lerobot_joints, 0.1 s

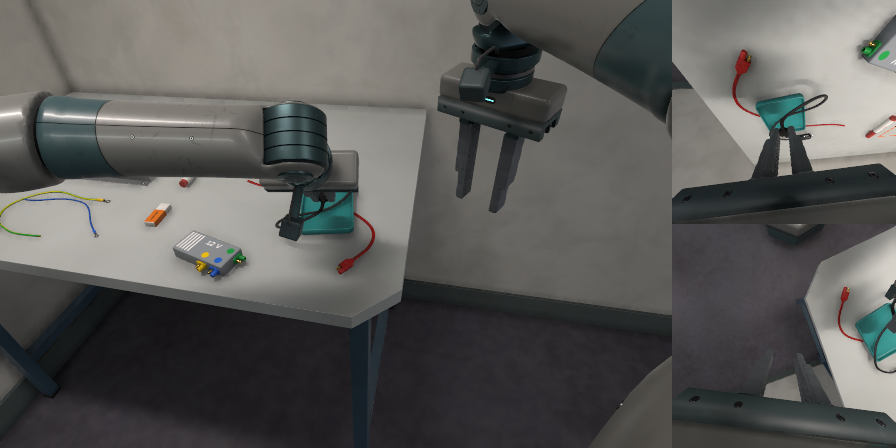R joints -57 137 60 69 109 -89 56, 709 -440 138, 8 -5 -100, 58 81 1, 40. L joints 106 -15 -104 61 68 -76 87, 772 -201 79, 68 5 -73, -8 100 0, 16. Torso joints 487. Camera 230 -329 461, 76 15 -63, 16 -99 -5
{"right_j1.pos": -56.9, "right_j2.pos": 136.8, "right_j3.pos": 59.8, "right_j4.pos": 69.3, "right_j5.pos": 109.3, "right_j6.pos": -89.1, "right_j7.pos": 56.1, "right_grip.pos": 31, "left_j1.pos": 105.6, "left_j2.pos": -14.8, "left_j3.pos": -103.8, "left_j4.pos": 61.3, "left_j5.pos": 68.0, "left_j6.pos": -75.6, "left_j7.pos": 86.7, "left_grip.pos": 12, "t1.pos": 486.7}

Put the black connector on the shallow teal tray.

{"right_j1.pos": -57.0, "right_j2.pos": 136.3, "right_j3.pos": 59.9, "right_j4.pos": 66.5, "right_j5.pos": 108.6, "right_j6.pos": -90.2, "right_j7.pos": 53.1, "right_grip.pos": 31, "left_j1.pos": 102.2, "left_j2.pos": -21.2, "left_j3.pos": -104.8, "left_j4.pos": 45.7, "left_j5.pos": 67.3, "left_j6.pos": -76.9, "left_j7.pos": 85.2, "left_grip.pos": 0, "t1.pos": 486.6}
